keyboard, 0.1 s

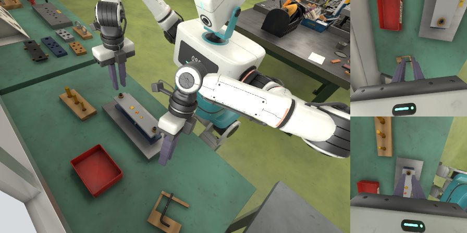R -159 492 554, 0 100 0, 72 0 69, 21. L 32 495 254, -14 95 -29, 48 32 82, 22. Base. Camera 647, 9 76 64, 99 -12 0

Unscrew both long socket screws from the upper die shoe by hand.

L> a2 w10 e10 l4
